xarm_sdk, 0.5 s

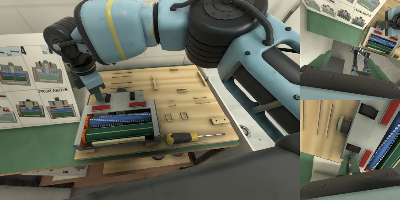R 509 111 78, -1 1 -100, -89 -46 1, 9. L 358 278 311, 0 0 -100, 0 -100 0, 110. Base. Head -12 52. Camera 199 -16 411, 60 -13 -79, -21 -98 0
right.set_servo_cartesian([509.3, 111.4, 77.8, 179.6, 1.1, -62.4])
right.set_gripper_position(69)
left.set_servo_cartesian([357.6, 278.0, 310.9, 180.0, 0.0, 0.0])
left.set_gripper_position(850)
base.move(0.0, 0.0, 0.0)
head.move(-12.0, 51.9)

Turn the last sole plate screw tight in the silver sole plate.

right.set_servo_cartesian([508.9, 111.7, 78.1, 180.8, 0.8, 2.2])
right.set_gripper_position(105)
left.set_servo_cartesian([357.4, 278.4, 310.7, 180.0, 0.0, 0.0])
base.move(-0.2, -0.1, 0.0)
